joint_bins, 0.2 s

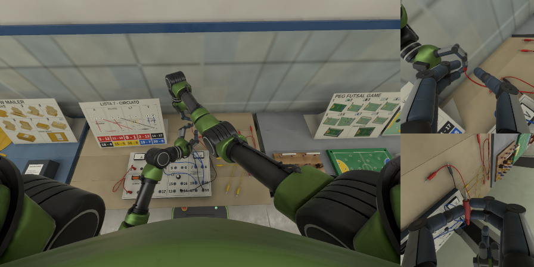R joints -31 45 49 7 -104 144, 546 28 201, -40 -59 -70, -15 -71 68, 6, tips 0 -12 129, 12 11 130, -12 11 130. L joints -16 -25 128 38 -62 19, 465 37 248, 91 -34 -23, -41 -67 -62, 23, tips 0 21 146, 12 -20 147, -12 -19 147. Torso joints 716. Base. Head 0 62. Camera 96 1 905, 47 0 -88, 0 -100 0

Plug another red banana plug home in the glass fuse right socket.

124 136 112 127 131 128 0 128 128 128 128 128 128 128 128 128 136 128 126 142 134 167 47 128 128 128 128 128 128 128 128 128 128 128 128 128 128 128
